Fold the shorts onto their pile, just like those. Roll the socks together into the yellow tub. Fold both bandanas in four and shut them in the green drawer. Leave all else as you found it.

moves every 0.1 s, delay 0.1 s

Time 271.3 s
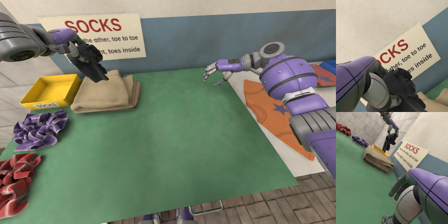C555 R550590358464593509410463523041t515519624i521575625m504575625r487576622e591561279 L417558357498591542505542409015t518468625i520438626m504439625r487444622e376522252 E500555

L457501505502498500500
L459501505502498501500
L460502506501498501500
L462502507501498500500e499498497
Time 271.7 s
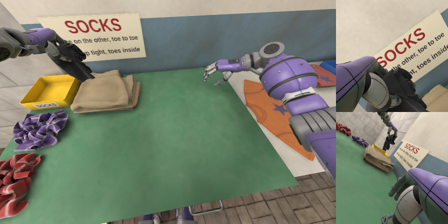C555 R550590358464593509410463523041t515519624i521575625m504575625r487576622e590561279 L396558359497590544507544410015t518468625i520438626m504439625r487444622e374524246 E500555

L464502507e499498499
L465502507501499500500e499499501
L467503507501498501500e501500503
L470501508502498501500
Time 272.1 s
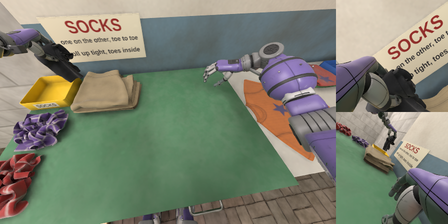C555 R550590358464593509410463523041t515519624i521575625m504575625r487576622e590561279 L380559362496590544509545411015t518468625i520438626m504439625r487444622e374523245 E500555

L471503509
L472504509501498500500
L474504509
L476504509501499500500
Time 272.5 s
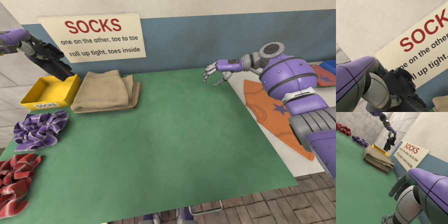C555 R550590358464593509410463523041t515519624i521575625m504575625r487576622e590561279 L368561366495589546511546412015t518468625i520438626m504439625r487444622e374523248 E500555

L478506510502499501500
L478509510503499501500
L479514511503499501500
L481518512502499501500
